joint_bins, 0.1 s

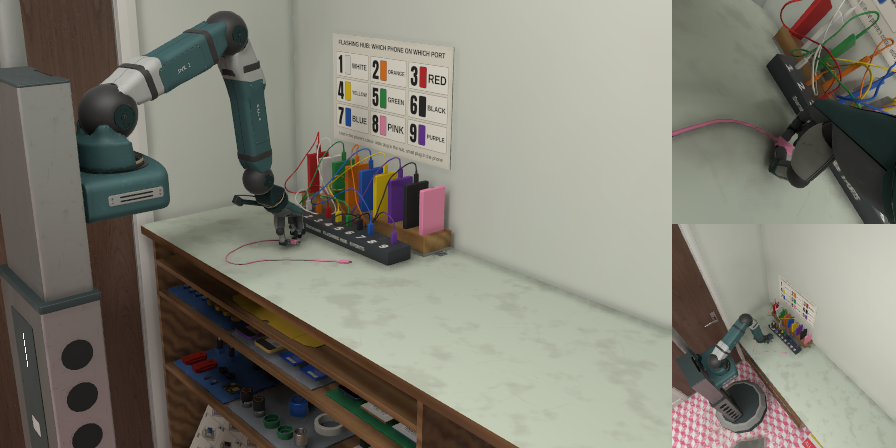R joints -12 62 111 -32 -9, 563 119 1, 7 -8 -99, 94 33 4, 4, tips 18 33 106, 18 60 108, 7 43 68. Torso joints 741. Base. Camera -550 -1573 732, 56 76 -32, 80 -60 -1

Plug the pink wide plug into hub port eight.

128 128 128 128 128 0 127 129 128 128 128 128 128 128 127 128 128 128 128
